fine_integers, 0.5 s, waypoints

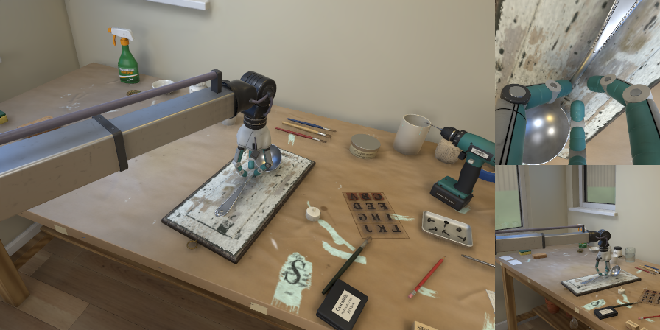R 379 -872 849, -1 -2 -100, 80 60 -2, 24, tips 0 -16 143, 18 11 147, -19 11 146. Camera -301 -513 1439, 71 -36 -60, -40 -91 7
37886,-87211,84910,-14038,-28059,323,2351,0,-1575,14315,1849,1075,14672,-1915,1108,14644

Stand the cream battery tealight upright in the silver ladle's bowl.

37683,-87668,89410,-14152,-28026,157,3049,0,-2417,14711,1886,1084,14685,-1934,1106,14639
